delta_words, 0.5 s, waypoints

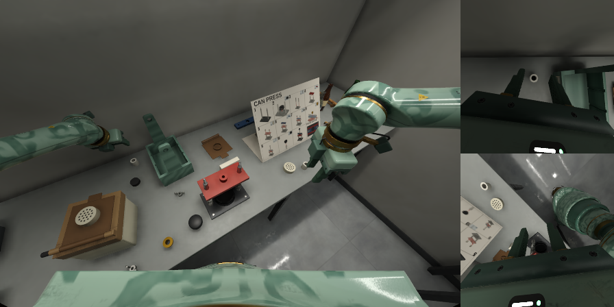R 237 380 238, 0 100 -1, -1 -1 -100, 39. L -471 502 447, -13 86 49, 96 -1 28, 50. Base. Head 0 52. Camera 1429, 0 78 62, 100 0 0

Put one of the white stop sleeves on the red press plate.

R right 0 L right 3 down 119 away 3 cw 1 B500500500
